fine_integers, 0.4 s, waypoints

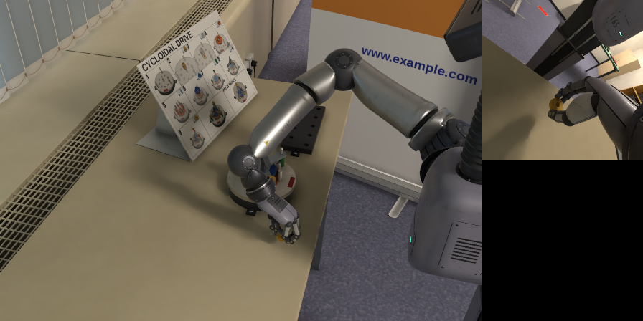R 383 -56 47, 0 0 -100, -96 28 0, 21, tips 13 21 104, 20 55 106, 6 55 105, -8 34 52. Base. Camera 233 772 903, 23 -76 -61, -96 -29 0
38316,-5584,4745,-18829,25134,-32,2142,1290,2080,10448,1981,5485,10590,568,5479,10515,-831,3379,5229,0,0,0

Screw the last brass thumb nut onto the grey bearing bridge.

40193,-13028,11090,-17949,25747,3,587,1298,3051,10267,1972,4856,10391,463,5100,10421,-831,3383,4949,-6,-19,-2
